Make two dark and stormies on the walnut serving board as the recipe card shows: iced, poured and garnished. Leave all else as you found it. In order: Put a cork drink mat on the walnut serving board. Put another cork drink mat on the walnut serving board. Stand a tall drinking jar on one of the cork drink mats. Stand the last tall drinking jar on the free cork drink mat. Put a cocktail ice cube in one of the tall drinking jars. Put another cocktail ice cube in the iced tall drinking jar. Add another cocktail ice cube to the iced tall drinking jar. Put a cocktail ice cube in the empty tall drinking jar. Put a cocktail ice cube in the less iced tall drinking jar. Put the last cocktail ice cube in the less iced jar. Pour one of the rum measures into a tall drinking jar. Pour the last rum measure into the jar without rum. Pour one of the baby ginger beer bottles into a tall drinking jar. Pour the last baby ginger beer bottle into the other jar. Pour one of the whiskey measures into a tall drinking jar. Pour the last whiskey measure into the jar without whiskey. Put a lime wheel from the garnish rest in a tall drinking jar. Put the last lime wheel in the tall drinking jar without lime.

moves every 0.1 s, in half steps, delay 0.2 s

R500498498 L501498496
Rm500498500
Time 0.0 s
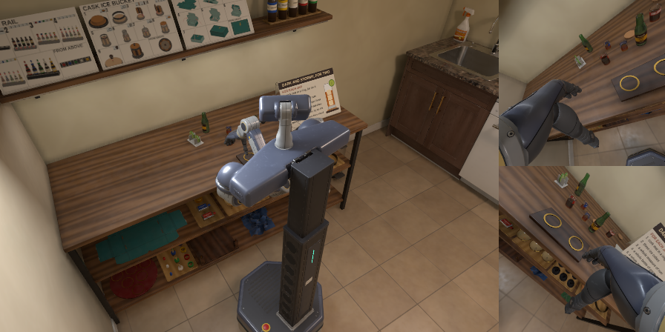C541 R552798623500600500436500576096t515488623i521606624m504606625r487607622l472604602e579806559 L478772595500600500564500423096t515512623i521394624m504394625r487393622l472396602e523775528

Ri498500500m500481499r500489501l500498501
Ri496500500m500456485r500458494l502476507 L498500498
Ri495500500m502444462r502436467l506446496
Ri496500500m502457456r503447447l507438468
Rm502480467r502475452l504460454
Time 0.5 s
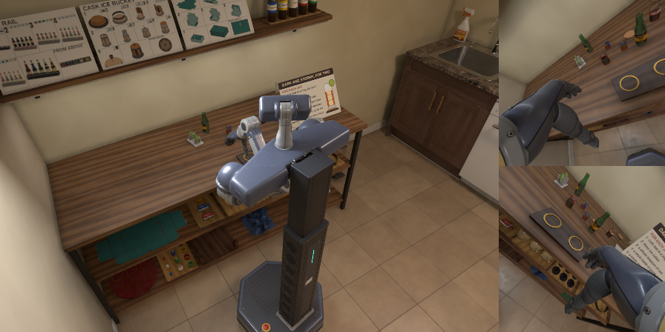C541 R552798624500600500436500576087t515488623i518605624m504574619r487580621l473591608e579806560 L478772595500600500564500424096t515512623i521394624m504394625r487393622l472396602e523775528

hold
Rm500498493l501500485
Rt500501500i500497501m500500495r500500498l501500494
R496488501t500509501i500486501l501500496 L487494493504500501500
R492472508498502500500t500512501i500485501 L470490485510502502500
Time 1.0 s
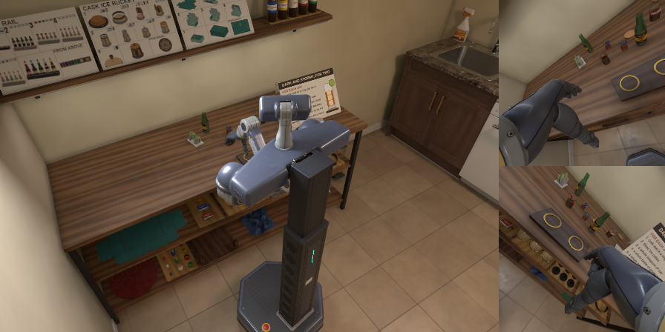C541 R552798624500600500436500576071t515488623i515605624m506543577r490540567l478539563e579806560 L478772595500600500564500424096t515512623i521394624m504394625r487393622l472396602e523775528

R486450519496504499500t500507501i500495501r500500499 L447486472517506506500
R477428532496504499500t500514501i500491501m500500499r500500498l500500498e568440603 L427484459525508508500
R468418542494504501500t500505500i500498500m500500501r500500499l501500500e577412617 L415488447531508509500
R465416550492506500500t500509501i500491500m500500499l500500499e573390614 L414496434535508510500
R461426557490508500500t501519499i501481498m500500497r500501498l500500498e557380603 L422502428533508509500
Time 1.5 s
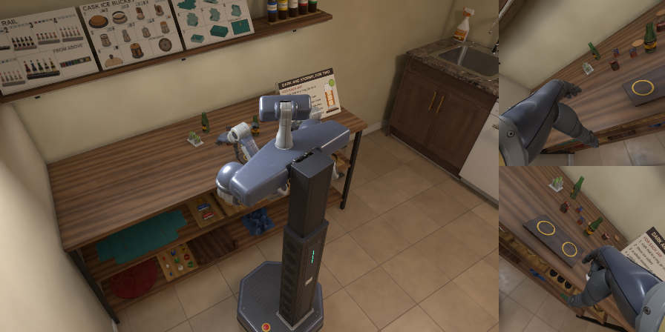C541 R548785629501600497437503578049t515502625i515590626m506543574r490540565l479539559e590798575 L465769589496599515561514422096t515512623i521394624m504394625r487393622l472396602e520779527

R456438568489508502500t500499500i500502500m501500500r500500501l500500501e538378588 L428508425529506508500
R453470576490510500500m500500501r500500501e518400567 L436514427523506507500
R454508578494510501500e490448545 L442518428515504505500
R457544573500508500500e474496525 L444524426509502504500
R464568562504506501500e472526506 L445528424504502501500
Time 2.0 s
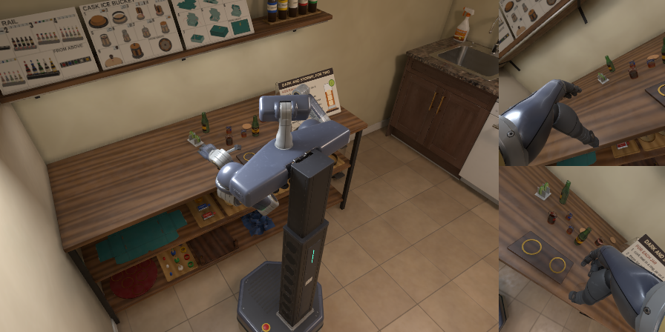C541 R536771648501599486444512582043t515507625i515587626m506543574r490540566l479539560e603767601 L444771571490591541553540425096t515512623i521394624m504394625r487393622l472396602e510793518

R470582551508504500500e471548492 L446532421497502497500
R476588542512502501500e471556481 L444538418491500496500
R483580531510502500500 L444542420483498492500
R487562520508502500500 L446544421477496491500
R494540511 L445546423472494490500e423500524
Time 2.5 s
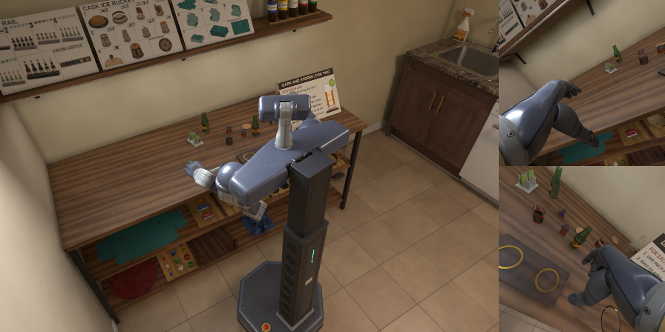C541 R527791663500600490447508585047t515504625i515589626m506544574r490540566l479539560e596773603 L429780550491592539553537424096t515512623i521394624m504394625r487393622l472396602e497800515

R498516502504500499500 L443548424468494489500e422496522
L447542433470494489500e430498509
L457532445475494492500e441516469
L464526457481496494500e448532427
L474520468485496495500e460530422
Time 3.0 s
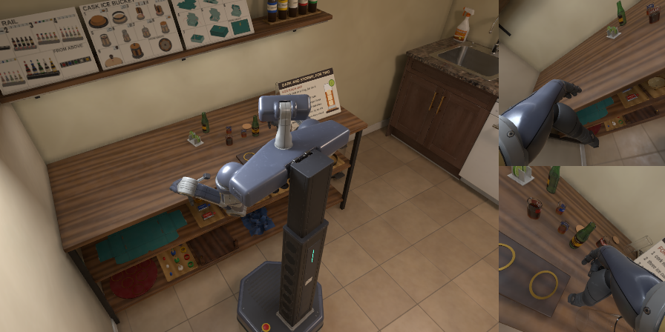C541 R526798666500600493448506585047t515504625i515589626m506544574r490540566l479539560e594778601 L415792531499599514559511420096t515512623i521394624m504394625r487393622l472396602e477800520

L484514478489496495500e476518443
L494508489e490508473
L499502496500500500500e498502491
hold
hold
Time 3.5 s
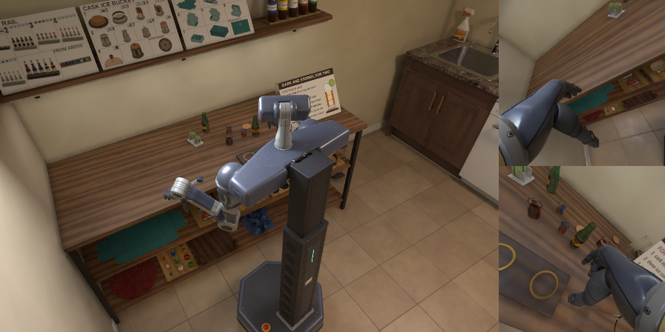C541 R526798666500600494448506585047t515504625i515589626m506544574r490540566l479539560e594778601 L410797524503600503562500421096t515512623i521394624m504394625r487393622l472396602e467806506

hold
hold
R501496496
R501496496 L501498496e496502491
R501496496
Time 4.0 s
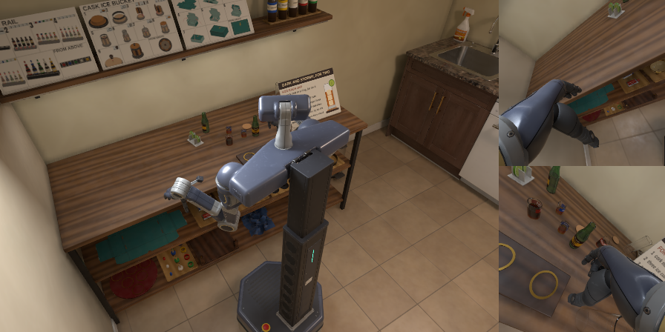C541 R526798666500600494448506585047t515504625i515589626m506544574r490540566l479539560e594778601 L410797524503600503561501421096t515512623i521394624m504394625r487393622l472396602e467806505

hold
hold
hold
R500492498e500492500 L500494498e500494500
R500478498e500478500 L500480498e500480500
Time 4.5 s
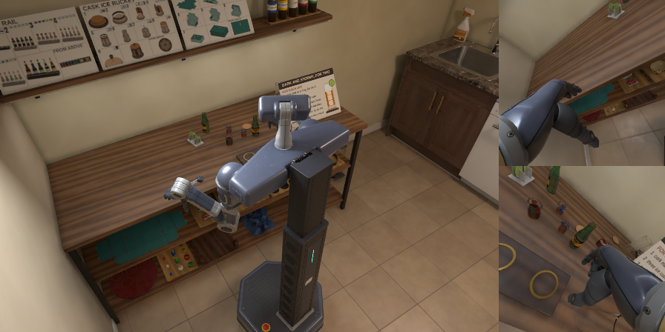C541 R526797666500600494448506585047t515504625i515589626m506544574r490540566l479539560e594778601 L410797524503600503561501421096t515512623i521394624m504394625r487393622l472396602e467806504

R501462496e500464502 L498462498e497464503
R499450496e499456504 L499452496e492456507
R498448498e499454504 L501450496e488460487
R498452498e499456504 L501454496e491462484
R501458496e500460500 L501460496e503458503
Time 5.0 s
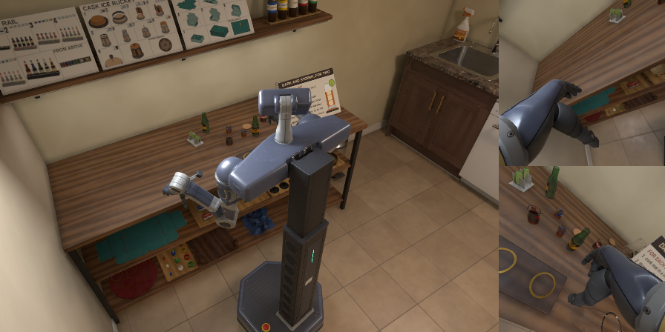C541 R526788666500600494448505585047t515504625i515589626m506544574r490540566l479539560e594771601 L410788524503600503561501421096t515512623i521394624m504394625r487393622l472396602e466799505

R501470496e499466494 L500472498e516458510
Re499482496 Le514478503
L500498498
hold
hold
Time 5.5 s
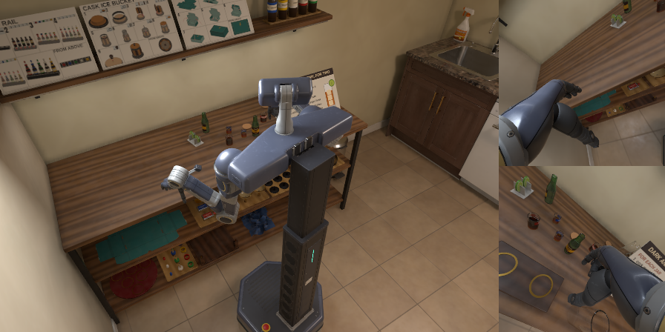C541 R526781665500600494448506585047t515504625i515589626m506544574r490540566l479539560e594761601 L410781524503600503561501421096t515512623i521394624m504394625r487393622l472396602e467790504

hold
hold
B500495504
R500498498 B499487511
B499478520
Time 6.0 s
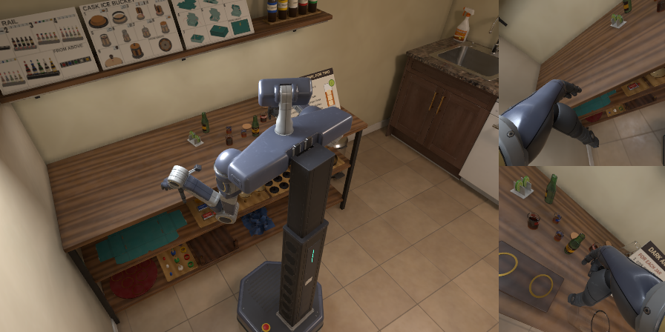C541 R526781665500600494448506585047t515504625i515589626m506544574r490540566l479539560e594761601 L410780524503600503561501421096t515512623i521394624m504394625r487393622l472396602e467790504

B499469527
B499461533
B499455538
B499449544
B499444548
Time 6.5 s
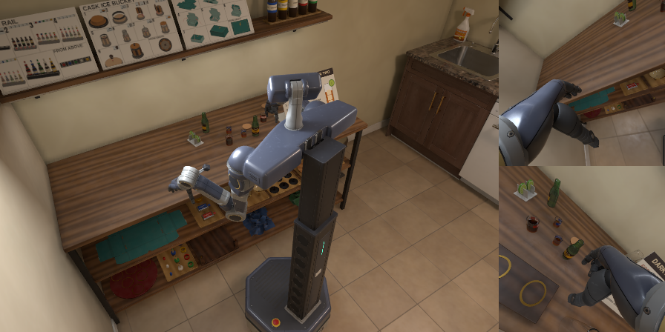C541 R522781674501600494440506580047t515504625i515589626m506544574r490540566l479539560e596761614 L420780522503600503569501427096t515512623i521394624m504394625r487393622l472396602e477790507

B499441552
B499438554
B499436555
B499436555
B500437554
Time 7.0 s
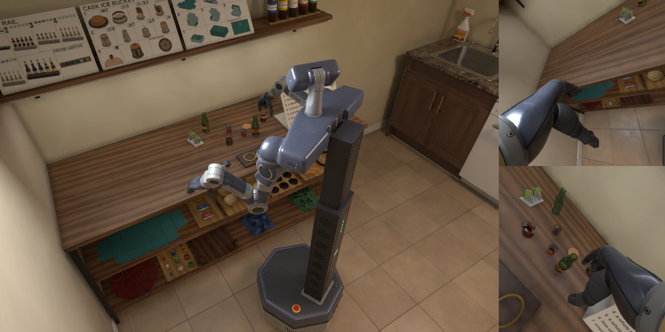C541 R513781691502600494426506567047t515504625i515589626m506544574r490540566l479539560e597761645 L442780522502600504581501442096t515512623i521394624m504394625r487393622l472396602e500790518

B500440552
B499443549
B499448546
B499454541
B499460535
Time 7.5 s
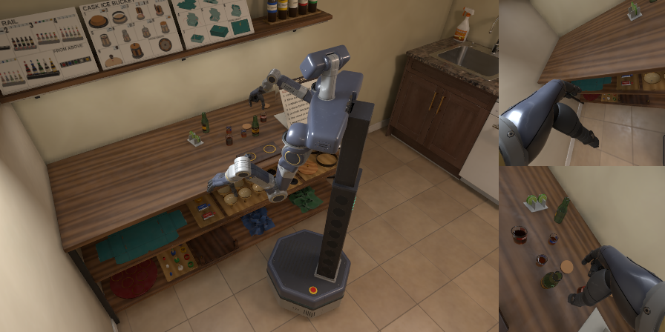C541 R501781707503600494414506551047t515504625i515589626m506544574r490540566l479539560e592761678 L464780527501600504591501459096t515512623i521394624m504394625r487393622l472396602e522790534

B498467528
B499476521
B499484514
hold
hold
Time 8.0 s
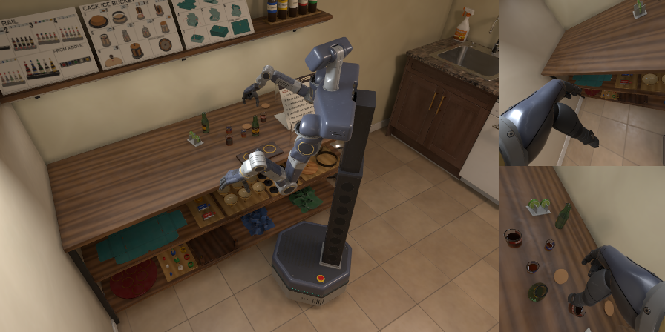C541 R492781714504600495409506541047t515504625i515589626m506544574r490540566l479539560e585761697 L476780531500600504595501469096t515512623i521394624m504394625r487393622l472396602e534790546

hold
hold
hold
hold
hold
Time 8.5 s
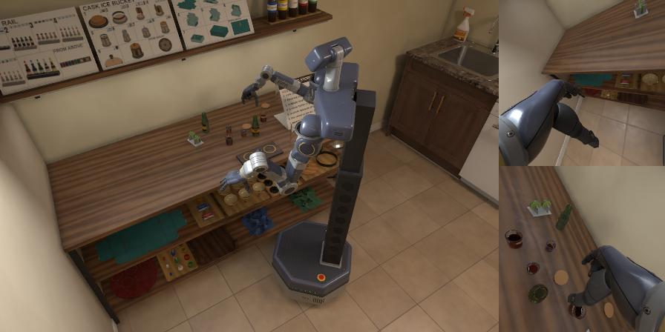C541 R492781713504600495409506540047t515504625i515589626m506544574r490540566l479539560e584761699 L476780531501600504595501470096t515512623i521394624m504394625r487393622l472396602e535790547

hold
hold
R496516499502500500500
R489538504503500503500
R484562509503502503500
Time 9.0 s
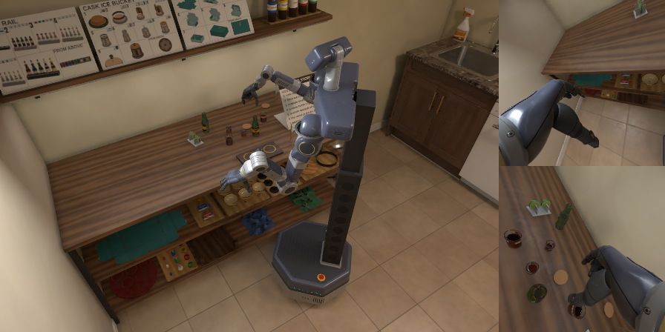C541 R492781714504600495409505541047t515504625i515589626m506544574r490540566l479539560e585761699 L477780531501600504595501470096t515512623i521394624m504394625r487393622l472396602e535790547

R481582510505502503500
R482592508505502503500e502534472
R484592507505502505500e502530472
R491576504e501526476
R498556500502502502500e500520480
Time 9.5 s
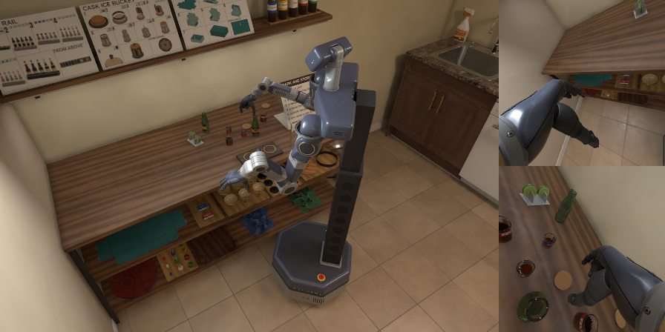C541 R487802716501600499409502542047t515504625i515589626m506544574r490540566l479539560e584769693 L477780531501600504595501470096t515512623i521394624m504394625r487393622l472396602e535790547

R500530498502502500500
hold
hold
R502498498
R502502498
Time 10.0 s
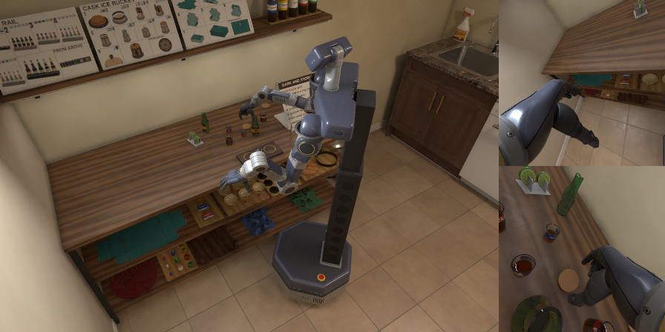C541 R486812717500600500410500543047t515504625i515589626m506544574r490540566l479539560e585773689 L477780531501600504595501470096t515512623i521394624m504394625r487393622l472396602e535790547

R500514498
R497530497
R497540497
R498546498
R500538498
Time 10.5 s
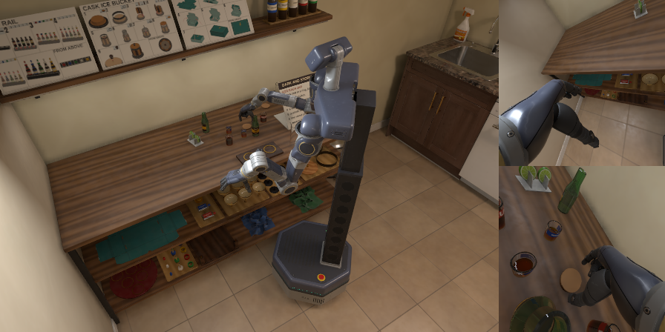C541 R485817717500600500410500543047t515504625i515589626m506544574r490540566l479539560e584774688 L477780531501600504595501470096t515512623i521394624m504394625r487393622l472396602e535790547

R502526498
R502512498
hold
hold
Rt500503500i500498500
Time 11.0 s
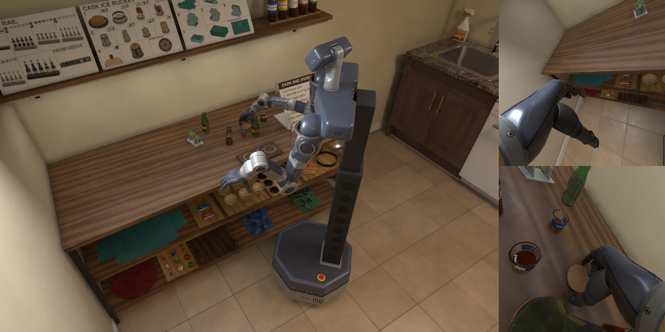C541 R485825717500600500410500543047t515504625i515589626m506544574r490540566l479539560e584776685 L477780531501600504595501470096t515512623i521394624m504394625r487393622l472396602e535790547

Ri500497500
Rt500503500
Rt500503500i500497500
Rt500503500i500497500
Rt500503500i500497500
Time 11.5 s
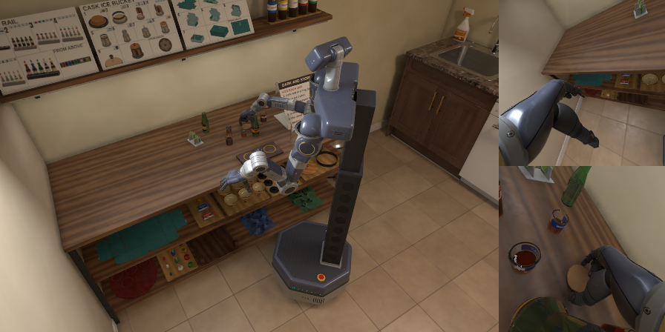C541 R485825717500600500410500543043t515507625i515587626m506544574r490540566l479539560e584776685 L477780531501600504595501470096t515512623i521394624m504394625r487393622l472396602e535790547

Rt500503500i500497500
Rt500503500i500496500
Rt499503500
Rt499503500i499496500
Rt500501500i500499500
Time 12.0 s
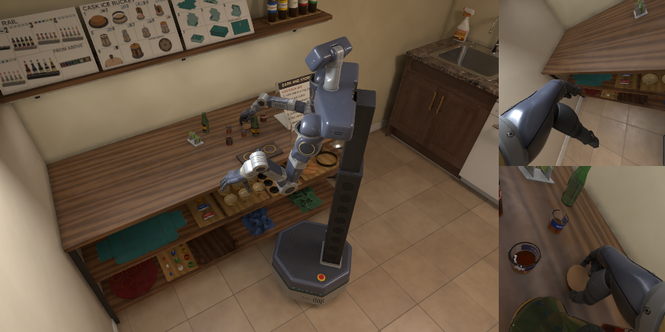C541 R485825717500600500410500543037t515511625i516582626m506544574r490540566l479539560e584776685 L477780531501600504595501470096t515512623i521394624m504394625r487393622l472396602e535790547

Rt501506499i500494499m500500499r500500499l500500498
Rt501512499i501488499m500500497r500500497l501500497
Rt501514498i501486498
Rt500516498i501484498m500500497r500500497l501501497
Rm500500497r500500497
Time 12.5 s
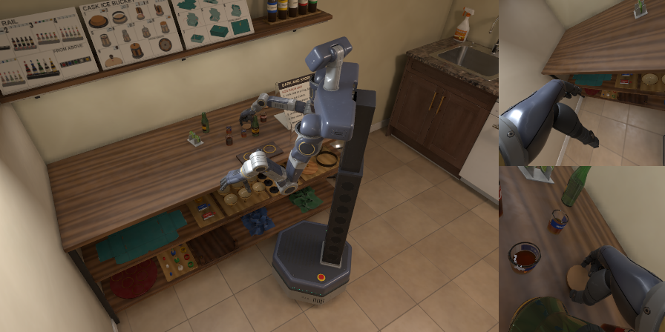C541 R485825717500600500410500543035t515512624i515580625m506544572r490540564l479539558e584776685 L477780531501600504595501470096t515512623i521394624m504394625r487393622l472396602e535790547

Rm500500497l501500498
Rt501515498m500500497r500500497l500500498
hold
R502496498m501500497r500501497l500500498
R502478498
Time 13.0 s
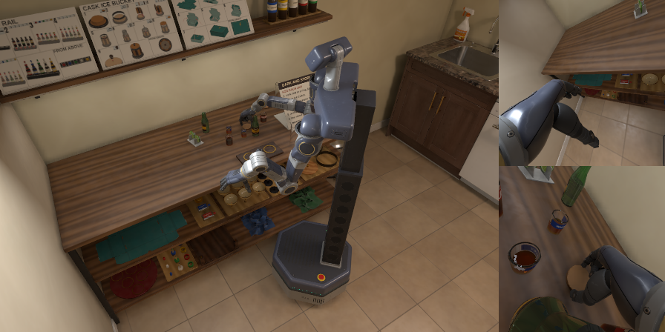C541 R485825717500600500410500543034t515513624i515580625m506544568r490540560l479540554e584776685 L477780531501600504595501470096t515512623i521394624m504394625r487393622l472396602e535790547

R502456498m500500497r500501498l500501498e503488515
R503430497e501480523
R505412495500502500500e500476527
R508400492500504502500m500501499r500501499l500501499e498474526
R513396487500506500500e498474526
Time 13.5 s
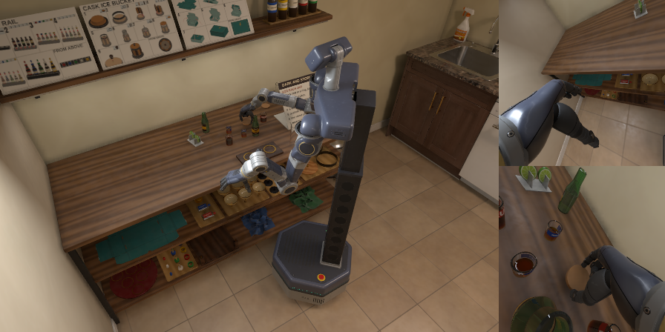C541 R485813717500600500410500543034t515513624i515580625m506544564r490541557l478541552e585774687 L477780531501600504595501470096t515512623i521394624m504394625r487393622l472396602e535790547

R518398473500510500500e495474523
R522404458498514500500m500501499r499501499e491478521
R518424436498520500500
R514446415500526498500
R512474400500530498500
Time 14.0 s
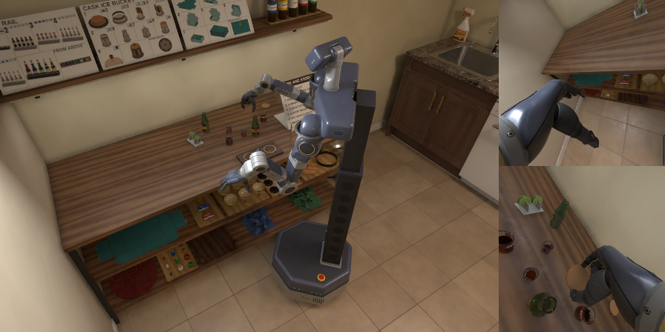C541 R489787710499600500414499552035t515513624i515580625m506545563r490542556l478542551e584768694 L477780531501600504595501470096t515512623i521394624m504394625r487393622l472396602e535790547

R511498394500530500500e461514483
R519518396498524500500
R532532403498516498500
R546542412500508498500
R558546423e540540456
